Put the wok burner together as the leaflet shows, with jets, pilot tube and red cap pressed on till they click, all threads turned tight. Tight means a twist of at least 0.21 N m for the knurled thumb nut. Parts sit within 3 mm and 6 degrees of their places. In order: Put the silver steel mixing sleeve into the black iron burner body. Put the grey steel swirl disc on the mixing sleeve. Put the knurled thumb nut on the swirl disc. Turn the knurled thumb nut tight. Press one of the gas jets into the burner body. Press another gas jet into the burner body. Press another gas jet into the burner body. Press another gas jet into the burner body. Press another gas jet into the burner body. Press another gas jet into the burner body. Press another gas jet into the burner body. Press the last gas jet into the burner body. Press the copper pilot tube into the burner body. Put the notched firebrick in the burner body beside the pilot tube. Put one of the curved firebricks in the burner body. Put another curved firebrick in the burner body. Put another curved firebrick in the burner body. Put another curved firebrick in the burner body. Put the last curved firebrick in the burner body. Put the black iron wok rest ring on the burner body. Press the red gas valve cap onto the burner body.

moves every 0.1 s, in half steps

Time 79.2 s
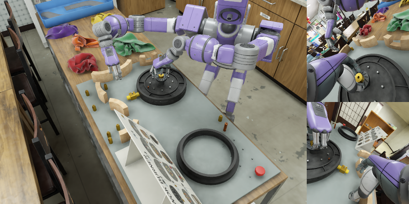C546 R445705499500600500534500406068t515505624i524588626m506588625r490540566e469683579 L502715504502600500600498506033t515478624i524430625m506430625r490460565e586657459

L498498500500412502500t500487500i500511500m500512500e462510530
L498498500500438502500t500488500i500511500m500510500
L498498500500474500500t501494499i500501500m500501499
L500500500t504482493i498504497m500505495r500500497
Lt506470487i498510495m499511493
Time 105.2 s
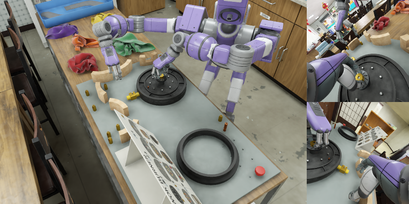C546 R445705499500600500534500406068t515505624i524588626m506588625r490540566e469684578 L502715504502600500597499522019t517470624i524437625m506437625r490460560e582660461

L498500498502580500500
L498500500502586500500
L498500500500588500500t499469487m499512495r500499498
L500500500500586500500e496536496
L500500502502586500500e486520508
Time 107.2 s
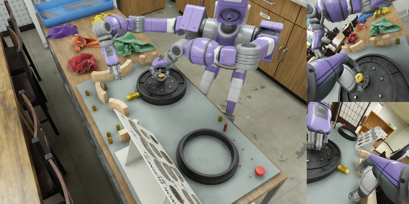C546 R445705499500600500534500406068t515505624i524588626m506588625r490540566e469684578 L502715503502600499595498470034t515478624i524429625m506428625r490460566e587656458

L500500500502420500500e490510504
L498498500500414500500t500495500i500505500m500506500e472534510
L498498500500408502500t500489500i500511500m500511500e460518528
L498498500500428502500t500488500i500512500m500512500
L500500500498464500500t500498499i499501499m500501499
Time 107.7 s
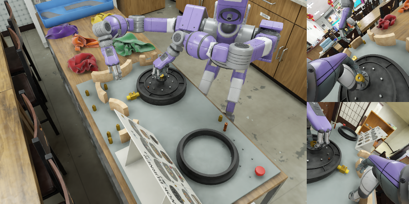C546 R445705499500600500534500406068t515505624i524588626m506588625r490540566e469684578 L501715504501600501592499539021t513473625i525437626m506437626r490460566e581658462

Lt502488496i499502498m500503497r500500498
Lt504476491i498507496m499509494r500500497
Lt505469488i498513496m499513494
L498498500500508500500t505471489r500500497
L498498500500522500500t505470488i498514495m500514494r500500497
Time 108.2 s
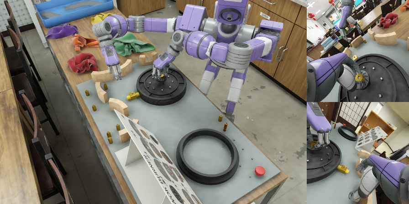C546 R445705499500600500534500406068t515505624i524588626m506588625r490540566e469684579 L502715504501600500593499537019t513471624i524437625m505437624r490460562e580658463

L498498500502544500500m500513495
L498498500502568500500i498514495r500500497
L498498502502582500500
L498498504502588500500t501470488i498515495m500510496r500499497
L498498506502574500500t497471488i498516494m500508496e506534488
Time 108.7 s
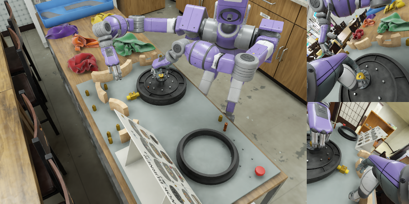C546 R445705499500600500534500406068t515505624i524588626m506588625r490540566e469684578 L501715502502600500596498472016t523469624i523435625m505442623r490459558e586667455

L500498508502552502500
L502498510502538502500t491472488i499518494m500505497r500499498
L500500502500496500500
Lt489472489i498520494m501504498r500499499
Lt488472489i497519494r500499499
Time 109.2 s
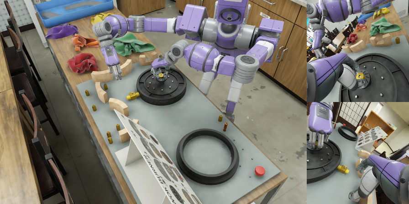C546 R445705499500600500534500406068t515505624i524588626m506588625r490540566e469684579 L501715502501600499593499463016t522469623i525434625m505442623r490458556e587669454

hold
hold
L500500504500514500500t489472488
L500500508500528500500
L500500508502534498500t488472487e490508506
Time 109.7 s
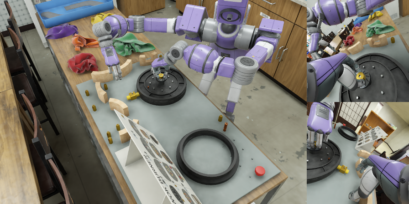C546 R445705499500600500534500406068t515505624i524588626m506588625r490540566e469684578 L501715502501600499588499452016t521469624i525434626m505443623r490457555e587671454

L500500508502534498500e490496508
L500500508500526500500
L502500508502518500500t488472487m501504498
L504500508502516498500t512476491i496519494m500509496
L508500504500514498500t513487496
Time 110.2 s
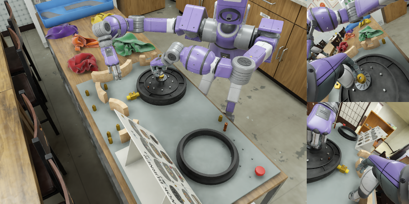C546 R445705499500600500534500406068t515505624i524588626m506588625r490540566e469684579 L500715503500600499577499436000t506448615i523439625m506443623r490457555e585672456

L508502502500512498500i497516495m499512495
L508502502500514498500t511491497i498517494m499513494
L510502502500520498500t511490497i498518494e494502504
L510504500500526498500t511492498i498517494m500512494e494490506
L510504500500520496500t510495500i498515495m500511495
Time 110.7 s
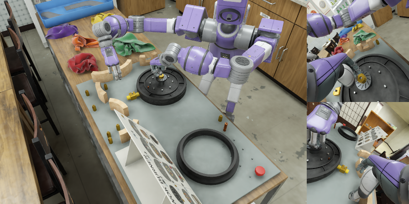C546 R445705499500600500534500406068t515505624i524588626m506588625r490540566e469684578 L500715503499600499565500424000t507448617i523438626m505444624r490457555e583672457

Lt510500501i499513496m501508497
Lt509504503i499510497m501505498
Lt509507504i499509498m501503499
Lt508510505i499507498m500502499r500500501
Lt508512505i499506498m500501499r500500502e498528498
Lr500501503e494554500
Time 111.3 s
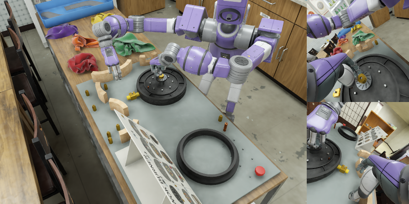C546 R445705499500600500534500406068t515505624i524588626m506588625r490540566e469684578 L500714503500600499564499423000t506450618i524438626m507444625r490457556e582674457

Lt509513506i499505499r500501503e496562502
Lm499500500r500501503e492562508
Lr500501503e494558510
Lt509514506r500501503
Li500504499r500501503
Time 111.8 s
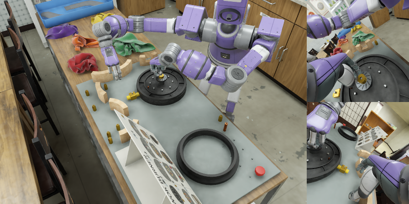C546 R445705499500600500534500406068t515505624i524588626m506588625r490540566e469684578 L500714503499600499564500423000t506450618i524438627m506443625r490459561e580687460

hold
hold
L516508498500514498500r500500501
L520508500500528498500t509514506m501500501e498492500
L518506500500526496500t509517506i499501499m501496501r500500501e498482500
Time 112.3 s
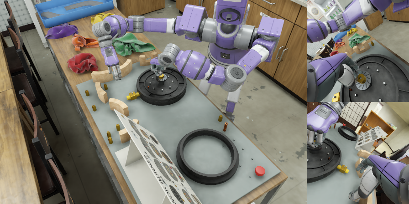C546 R445705499500600500534500406068t515505624i524588626m506588625r490540566e469684579 L500714504499600499554500416000t505451618i525437627m506442625r490460563e579686460

L516506498500516496500t508522506i499496498m501491500r500500502e498486500
L514508498500502496500t509526506i499493499m500487500r500500503e506490494
L512508498500484496500t510526506i499492499m500489500e516484484
L510508498500454496500t514527506i500494500m500493500r500500501e532450470
L506512496500424496500t515525504i500498500m500498500e544420466
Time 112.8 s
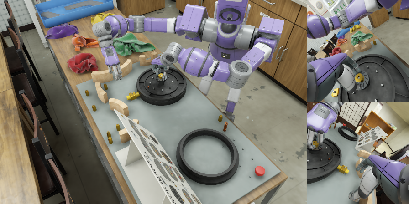C546 R445705499500600500534500406068t515505624i524588626m506588625r490540566e469684578 L502715504500600498564499423030t511473623i523429625m506429626r490460566e582679457

L504506498500412498500t509512502e538418478
L502500500500412500500t500499500
L500500500500412500500t496493500e504452506
L500500502502410500500i500503500m500503500
L500500502502408502500t498490500i500509500m500509500e476456534
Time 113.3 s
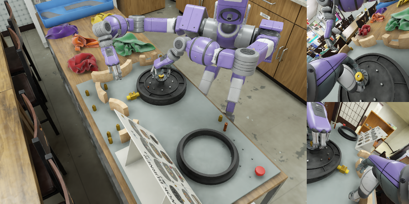C546 R445705499500600500534500406068t515505624i524588626m506588625r490540566e469684578 L503716503502600499600498496036t516480625i524429626m506429626r490460566e586662457

L498498500500416502500t499487500i500513500m500513500
L498498500500448500500t500487500i500501500m500506500e476488526
L500500498500480500500t500497498i499503498m500502498
L504502498t502489496i498506497m499506496r500500498
Lt503478490i498514495m499512493r500500497
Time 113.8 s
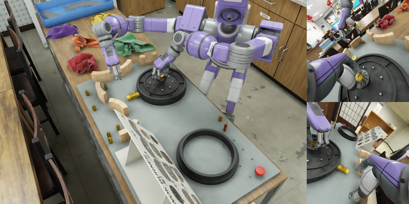C546 R445705499500600500534500406068t515505624i524588626m506588625r490540566e469684578 L502715503501600500594499535022t515471624i524434625m507434626r490460566e582657462

L500500500500502498500t503473489i497517495m499516493
L500500500500514498500i497517494m499515493r500500497
L498498500500532500500t502473489i497518494m499516494r500500497
L498498500502556500500m500515494
L498500500502576500500t500472488r500500497
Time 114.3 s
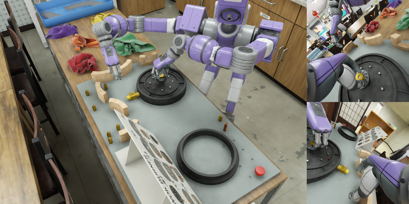C546 R445705499500600500534500406068t515505624i524588626m506588625r490540566e469684578 L502715503502600500599498512019t518470624i523435625m505438625r490460561e584661458

L500500502500586500500m501512495
L502498506500588500500
L502498508502590500500t497473489i498520494m500509496r500499497e494544496
L504498510502584498500e486526508
L502500502500482500500t491474489i499523492m500505497e504494498
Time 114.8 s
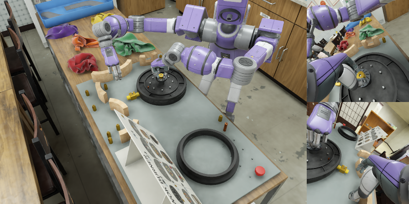C546 R445705499500600500534500406068t515505624i524588626m506588625r490540566e469684578 L501715502501600499579498439015t525468623i522432626m506443623r490459557e586671455

Lt488475489i500521493r500499499
Lt487473489i499523492r500498499
hold
hold
hold
Rt500498500i499503500m499494499 Lt489473488i497522493
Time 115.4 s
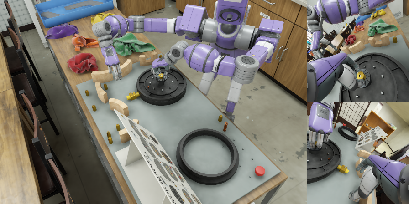C546 R445705499500600500534500406068t515505624i524588626m506588625r490540566e469684578 L501715502501600499591499458017t520468624i524433626m506442624r490457556e587670454

Rt500492500i496509500m499475489
Rt500486500i493514499m499462471
Rt500485499i493514498m500464456
Lt489473488i497522492m500505498
Rm501493481
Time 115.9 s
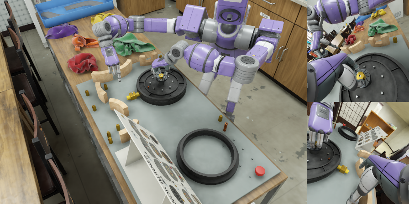C546 R445705499500600500534500406071t515489624i516605624m506545583r490540566e469684578 L501715502501600499591499458017t519468624i525433626m506441624r490457556e587670454

Rm501498493
Rm500500495 Lt499481492i496522492
R500500498t500502501i499497501m500500496 Lt512490496i496520494m500508496
R490502486500504500500t500508501i499492501 Lt511502502i498511497m500503499r500501503
R478506474500510500500t500511501i500489501 L508502500t507520506i500499499m500491502r500501505
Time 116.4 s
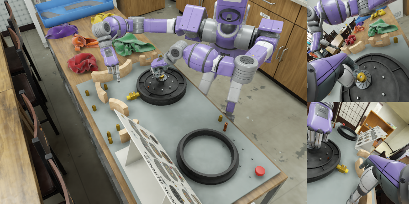C546 R444706498500600500532500405068t515490624i515602625m506544575r490540566e469685577 L500715502500600498590499457000t507448615i524436626m507442624r490457556e587670455

R472510466500516500500t500513501i500488501 Lt505532508i500492500m500484503r500503509
R470512464500520502500i500488500 Lt505536508i500491499m500485502r500501506
R468512462500522502500i500487500 L508504500t509536508i500491500r500501505
R464512462500522500500t500503498i500489500 L502500500t509522504i500496500m500497500
R464512464500522500500t500507499i500488500 L498480500t503503501i500499500r500501502
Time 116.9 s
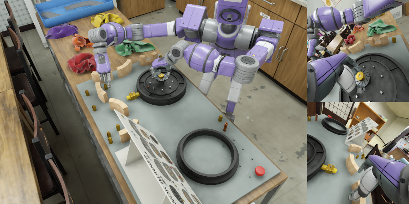C546 R436708489500600500517500401045t515503625i515584625m506544574r490540566e468690565 L502715502501600499590499457043t514484624i524426625m507426626r490459565e587670454

R466512464500524502500t500510500i500488500 L504462496t500494500i500501500e504472502
R466512462500524502500t500511500i500495500 L528454486e528460488
R466514462500522502500t500511500i500495500 L552460474t499494500m500501499e548472470
R468514462498522502500t500510500i500497500 L574480463
R466516464500522502500t500499500 L588498455
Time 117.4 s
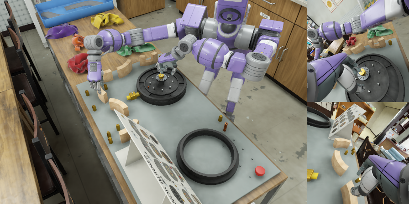C546 R426713477501600500493500400024t515519625i515572626m506543574r490540566e468691554 L512706497500600498590499457038t515480624i524427625m507427625r490460566e597663449

R466516464500522502500t501503499i501492498m500500499r500500499 L592510453
R468518464500522500500t500502500i500499500m501500500r500500501 L592518455e594514465
R470522466500522502500t500503500i500498500m500501500 L586524459500500498500e592514473
R472524470500520502500t500507499i500495499m500500499r500500499 L576528463e582520481
R480522480500514502500t500502500i500501500m499500500r501500500 L552532474
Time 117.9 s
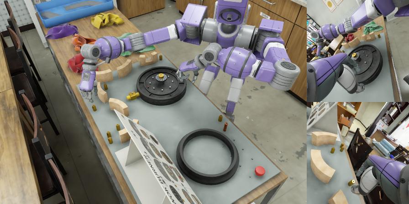C546 R418718468501600501473501404019t515522624i515567625m506544574r490540566e469691543 L536711486500600498590499457037t515479624i524427625m507427625r490460566e623668441

R488520488498508502500t500504500i500498500 L530532484
R494516496t500499501i500504501m500500501r500500501 L510518494
R496510498 L502506498
R500504500500500500500
Ri499501500
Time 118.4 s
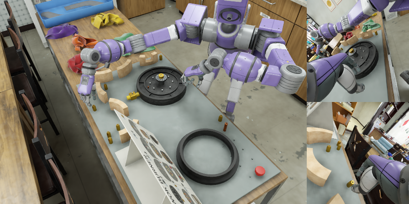C546 R416722466500600500469500405017t515524625i516569625m506544574r490540566e470692542 L540715484501600498590499457037t515479624i524427625m507427625r490460566e627671440

R500500500i499501500
hold
hold
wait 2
R500512500
R500524498
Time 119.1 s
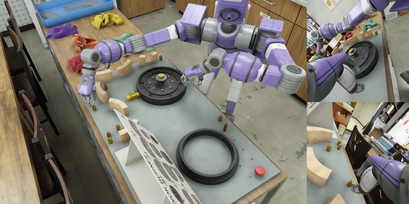C546 R416723466500600500469500405018t515523625i515570625m506544574r490540566e470693542 L540715484501600498590498457037t515479624i524427625m507427625r490460566e627671440

R500536498
R500540498t500504500i500497500
R500536500t500507500i500495500
R500524500
R500512500t500506500i500495500
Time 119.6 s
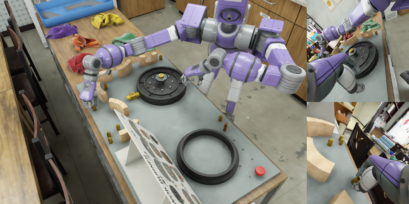C546 R416732466500600500469500405010t515530625i515565625m506544574r490540566e470697542 L540715484501600498590498457037t515479624i524427625m507427625r490460566e627671440

Rt500506500i500495500
Rt500505500i501495500
Rt500501499i501495500
Rt500506498i501494498
Rt501517494i502484494m500500497r500500498
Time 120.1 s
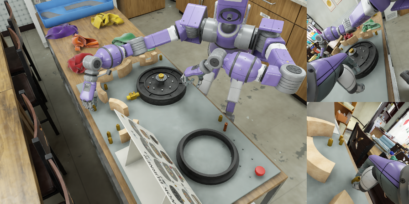C546 R416732466500600500469500405005t515532625i516561626m506544574r490540566e470697542 L540715484501600498590498457037t515479624i524427625m507427625r490460566e627671440

Rt503528489i504476489r500500497
Rt504530487i505474488m500500497
Rm500500497r500500497
Rt503528488m500500497r500500497
Rm500500497
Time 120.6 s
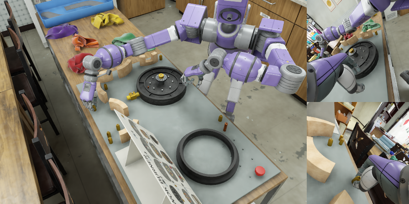C546 R416732466500600500469500405003t515534624i516560625m506544569r490540561e470697542 L540715484501600498590498457037t515479624i524427625m507427625r490460566e627671440

Rm500500497r500500497
R500496500
R500480500m500500497r500501497
R504460502
R516436506500490500500m500500497r500501498
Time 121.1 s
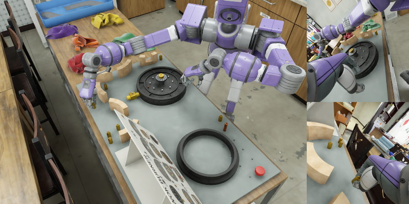C546 R416728466500600500469500405003t515534624i516560625m507544566r490541558e470695542 L540715484501600498590498457037t515479624i524427625m507427625r490460566e627671440

R534422512502480500500
R560428521500474500500
R582444527500468500500m500501498r500501499e492494558
R594462533500466498500e493498564
R600478535500466498500e497502566
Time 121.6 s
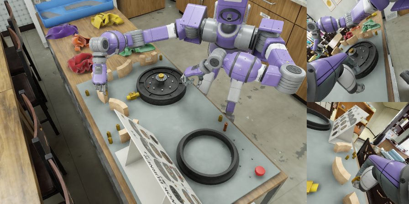C546 R436710473499600500497500400003t515534624i516560625m507545562r490542556e468692553 L540715484501600499590498457037t515479624i524427625m507427625r490460566e627671440

R604488535502466498500e499496564
R602496535502466498500e502494558
R606500537500464496500
R604500535500466496500
R602504535500466498500
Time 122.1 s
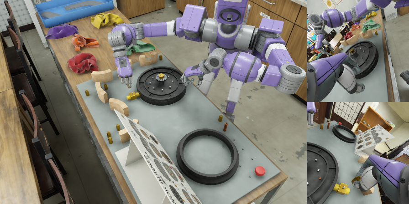C546 R464709483499600500529500404003t515534624i516560625m507545562r490543556e468690570 L540715484501600498590498457037t515479624i524427625m507427625r490460566e627671440

R602508535500466498500
R604514535500466496500
R596520531500468498500
R580528527500474498500
R554530518500482498500
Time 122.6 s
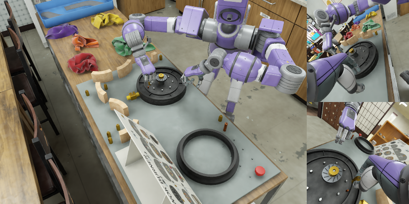C546 R488715492499600500554501416003t515534624i516560625m507545562r490543556e470684581 L540715484501600498590498457037t515479624i524427625m507427625r490460566e627671440

R532530510
R514524504500496498500
R504518500
R500512500
R500506500
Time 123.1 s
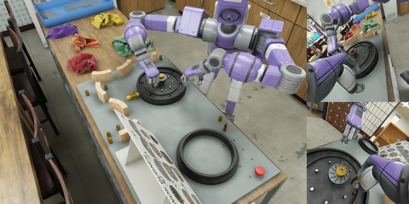C546 R491720493500600500557500418003t515534624i516560625m507545562r490543556e471682583 L540715484501600498590498457037t515479624i524427625m507427625r490460566e627671440

hold
hold
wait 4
R500502500498500498500
R498504500496500496500
R498506500496500496500
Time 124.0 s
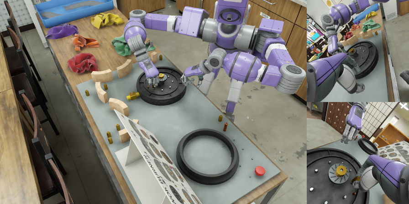C546 R491720492502600498557497418003t515534624i516560625m507545562r490543556e471681584 L540715484501600498590498457037t515479624i524427625m507427625r490460566e627671440

R498508500t504527488r500501500
R498510500
R500510500
R500508500
R500508500
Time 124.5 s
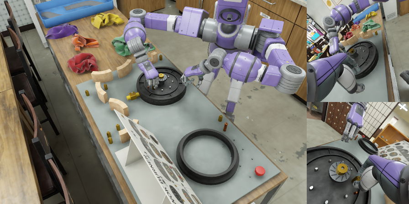C546 R491723492502600498557497418003t516534624i516560625m507545562r490543556e471680585 L540715484501600498590498457037t515479624i524427625m507427625r490460566e627671440

R500510500
R500510500
R500506500
hold
hold
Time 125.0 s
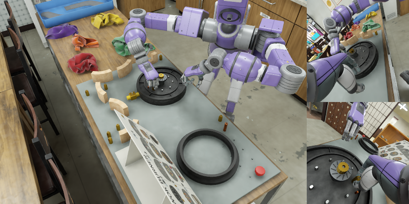C546 R491724492502600498557497418003t516534624i516560625m507545562r490543556e471680585 L540715484501600498590498457037t515479624i524427625m507427625r490460566e627671440

R500510500t505538480i508463479m500500501
R500520500t507545473i510458472
R500528500i510457471
R500534500t506545472
R500534500
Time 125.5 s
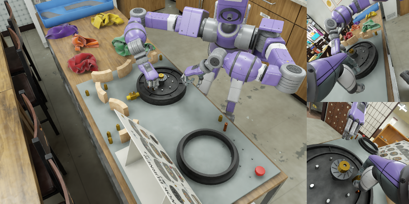C546 R491725493502600496557496418002t516536623i516561624m507545563r490543556e471679586 L540715484501600498590498457037t515479624i524427625m507427625r490460566e627671440

R502530498
R502514498
R502500498
R502494496
R502492496
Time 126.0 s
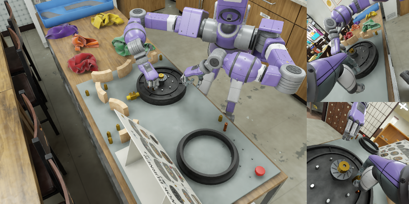C546 R491725493502600498557497418002t516536623i516561624m507545563r490543556e471680585 L540715484501600498590498457037t515479624i524427625m507427625r490460566e627671440

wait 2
Lt500501500i500499500m500501500
Lt500508501i499491502m499508496
Lt500520502i496479502m498522479
Lt500528500i495472499m499528460
Lt500525497i494477496m501520456
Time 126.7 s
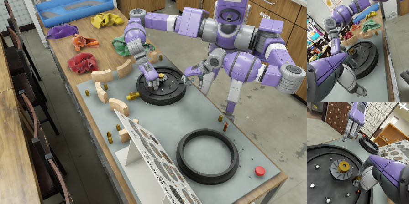C546 R491725493502600498557497418002t516536623i516561624m507545563r490543556e471680585 L540715484501600498590498457054t515497626i521407627m505449605r490460566e627671440

Li495487496
Lm501502490
Lm500500496
hold
Lt500501500
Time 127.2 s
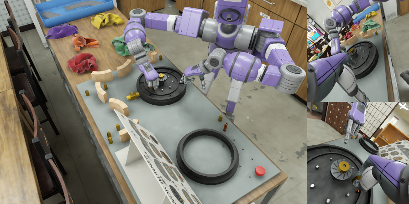C546 R491725493502600498557497418002t516536623i516561624m507545563r490543556e471680585 L540715484501600498590498457071t515511623i516394623m506457576r490460566e627671440

hold
hold
hold
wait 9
Rt504532485i506469486 L510500486500496500500t500492501i499511502
Rt500508498i501492498 L520500472500490500500t500486501i499516502
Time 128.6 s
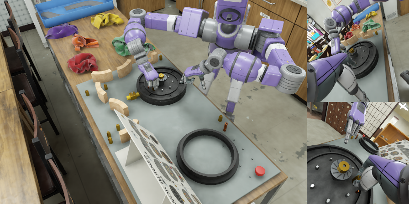C546 R491725493502600498557497418002t516536623i516561624m507545563r490543556e471680585 L541715483501600498591498458070t515511623i515396624m506457574r490460566e628671440

Rt500499500i500501500 L528500462500484500500t500485501i500517501
Rt500500499i500502500 L530500460500480500500t500487500i500513500
Rt500500499i500503500 L530500460500478500500t500487500i500512500e548496502
R500494500t500500499i500503500 L530500458500478500500t500486500i500513500e548494504
R500478500t500495500i500505500m500500502r500499502 L530500460500478500500t500487500i500512500e546494506
